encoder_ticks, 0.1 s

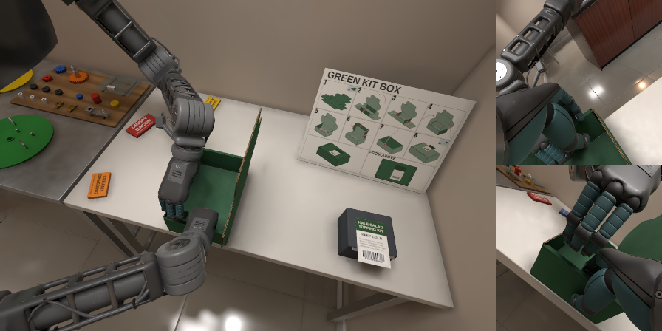R joints 33 33 -49 84 87 -67 -71, 479 -96 837, -1 13 -99, -11 99 13, 17, tips 16 36 123, 21 68 125, 4 67 125, -13 65 121. L joints 30 12 -49 99 53 -81 -39, 416 -64 908, 1 4 -100, 7 100 4, 24, tips 15 -28 124, 21 -66 125, 4 -67 125, -12 -67 122. Torso joints 417. Base. Camera 617 -319 1455, -10 60 -79, 97 24 7
2420,2427,1487,3009,3037,1285,1240,17,16,36,123,21,68,125,4,67,125,-13,65,121,2387,2188,1492,3171,2652,1124,1606,24,15,-28,124,21,-66,125,4,-67,125,-12,-67,122,417,0,0,2048

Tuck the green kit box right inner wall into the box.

2419,2427,1487,3008,3038,1285,1239,2,17,58,113,20,50,120,4,62,123,-12,63,120,2387,2187,1492,3170,2652,1126,1605,24,15,-27,124,20,-66,125,4,-67,125,-12,-67,122,417,0,0,2048
